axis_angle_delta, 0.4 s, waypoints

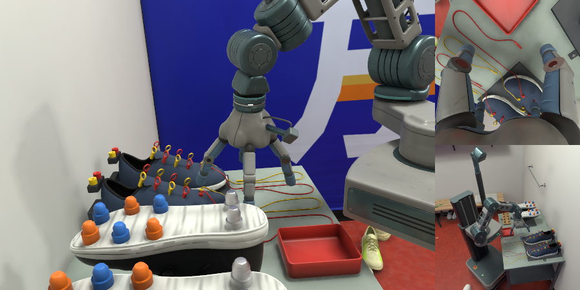R 328 262 122, 14 -4 -99, 67 74 7, 160, tips 0 -93 158, 93 0 158, 0 93 158, -93 0 158. Base. Camera -122 708 433, 72 -60 -34, -66 -75 -7

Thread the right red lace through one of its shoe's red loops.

position: -4.9 2.1 -4.6; rotation: -0.05 0.65 -0.76 20.2; thumb: 0.0 0.0 0.0; index: 0.0 0.0 0.0; middle: 0.0 0.0 0.0; ring: 0.0 0.0 0.0
base: 0.0 0.0 0.0
